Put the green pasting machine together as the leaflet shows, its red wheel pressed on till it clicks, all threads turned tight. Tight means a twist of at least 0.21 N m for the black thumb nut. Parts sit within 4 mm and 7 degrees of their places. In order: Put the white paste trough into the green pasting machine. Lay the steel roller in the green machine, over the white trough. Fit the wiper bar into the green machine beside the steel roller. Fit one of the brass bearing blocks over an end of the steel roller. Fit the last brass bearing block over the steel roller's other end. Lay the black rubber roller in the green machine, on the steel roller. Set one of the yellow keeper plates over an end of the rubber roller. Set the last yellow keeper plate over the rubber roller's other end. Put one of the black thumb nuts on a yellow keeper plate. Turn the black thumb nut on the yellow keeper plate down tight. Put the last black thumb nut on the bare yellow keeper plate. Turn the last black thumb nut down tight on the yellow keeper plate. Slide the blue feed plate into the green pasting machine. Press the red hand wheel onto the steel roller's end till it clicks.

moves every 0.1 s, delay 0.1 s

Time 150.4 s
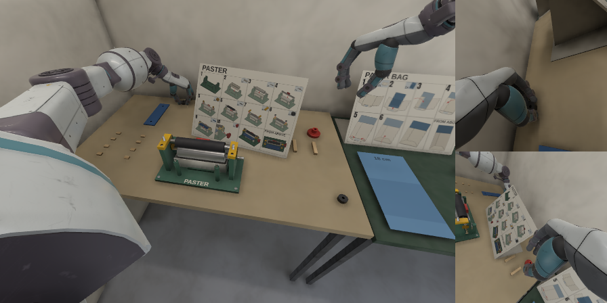C545 R586556372499600502456498590034t521531653i534585655m509585654e626536244 L440630480499599512403502474019t522463653i534426655m510423655e400558362 E547545

Le502514499
Le502511499
Le503512499
L500502500e504513500
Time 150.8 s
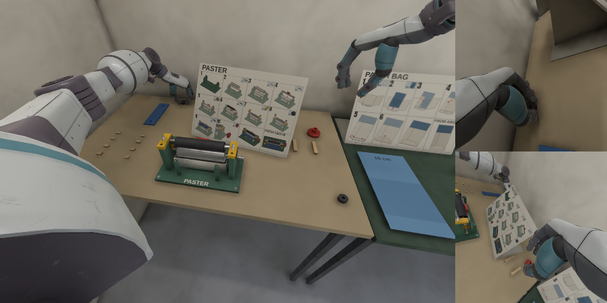C545 R586556372499600502456498590034t521531653i534585655m509585654e626536244 L440629480499599512403502474018t522463653i534426654m510423655e400563361 E547545

Le504513499
Le505513499
Le506513500
Le507513500
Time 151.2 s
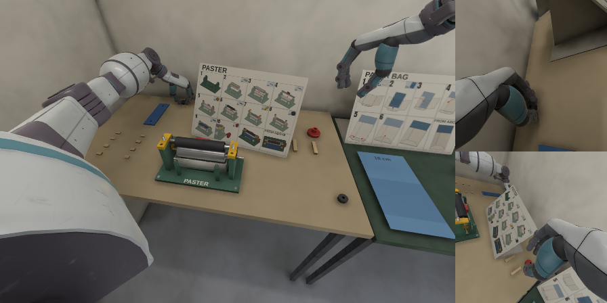C545 R586556372499600502456498590034t521531653i534585655m509585654e626536244 L440629480499599512403502474018t522463653i534426654m510423655e402569361 E547545

Le508514500
L500498500
L500488500e501501501
L500475501e498494502
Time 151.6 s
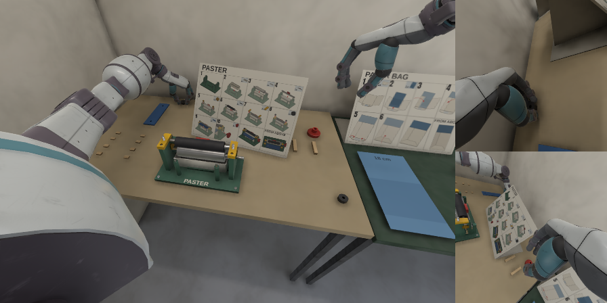C545 R586556372499600502456498590034t521531653i534585655m509585654e626536244 L440628480499599512403502475018t521463653i534426654m510423655e404573360 E547545

L501465500
L501455500
L501446500
L500439501
